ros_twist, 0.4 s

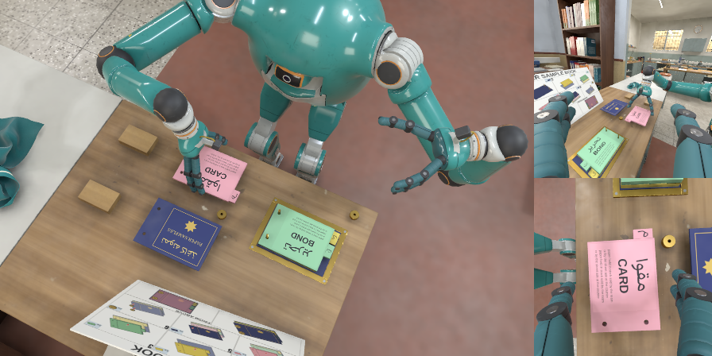R 469 -92 70, -1 33 -94, 100 0 -1, 126, tips 0 -75 146, 12 74 147, -12 74 146. L 393 295 316, 48 -87 -7, -88 -48 1, 126, tips 0 75 145, 12 -74 147, -12 -74 147. Base. Camera 904 202 1127, -40 -13 -91, -40 91 5

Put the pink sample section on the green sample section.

right_twist: {linear: {x: -0.003, y: 0.001, z: -0.080}, angular: {x: -0.02, y: 0.00, z: 0.00}}
right_gripper: {position: 0.126}
right_thumb: {thumb_x: 0.000, thumb_y: 0.000, thumb_z: 0.000}
right_index: {index_x: 0.000, index_y: 0.000, index_z: 0.000}
right_middle: {middle_x: 0.000, middle_y: 0.000, middle_z: 0.000}
left_twist: {linear: {x: 0.000, y: 0.000, z: 0.000}, angular: {x: 0.00, y: 0.00, z: 0.00}}
left_gripper: {position: 0.126}
left_thumb: {thumb_x: 0.000, thumb_y: 0.000, thumb_z: 0.000}
left_index: {index_x: 0.000, index_y: 0.000, index_z: 0.000}
left_middle: {middle_x: 0.000, middle_y: 0.000, middle_z: 0.000}
cmd_vel: {linear: {x: 0.000, y: 0.000}, angular: {z: 0.000}}
